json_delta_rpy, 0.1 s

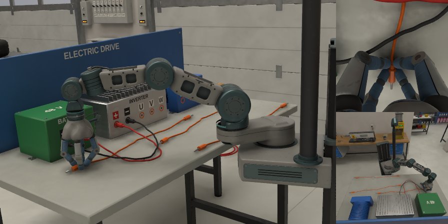R 678 303 867, 0 1 -100, -44 90 1, 18, tips 0 -16 152, 16 0 153, 0 21 157, -19 0 157. Base. Camera -110 1549 1431, 33 -90 -27, -94 -33 -6

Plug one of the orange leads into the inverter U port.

{"arm": {"grip": 0.00, "thumb": {"thumb_x": 0.0, "thumb_y": -6.8, "thumb_z": 3.2}, "index": {"index_x": 2.0, "index_y": 0.0, "index_z": -1.2}}}
